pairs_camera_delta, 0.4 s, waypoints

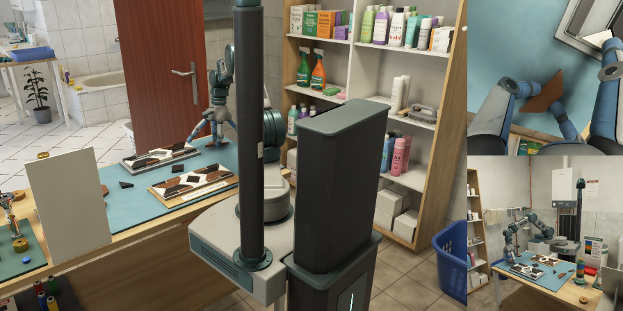R -70 -61 1626, -7 92 39, -26 -39 88, 29, tips 0 -23 157, 114 0 146, 0 25 158, -113 0 147. Base. Camera 1510, -3 -91 -42

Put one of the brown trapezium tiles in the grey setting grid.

position x=-39 y=-18 z=-31 rotation rx=-0.4 ry=-5.2 rz=-2.0 grip=-15 thumb thumb_x=+0 thumb_y=+5 thumb_z=-2 index index_x=-6 index_y=+0 index_z=+4 middle middle_x=+0 middle_y=-8 middle_z=-3 ring ring_x=+5 ring_y=+0 ring_z=+4 | base forward=+0 left=+0 turn_left=+0.0
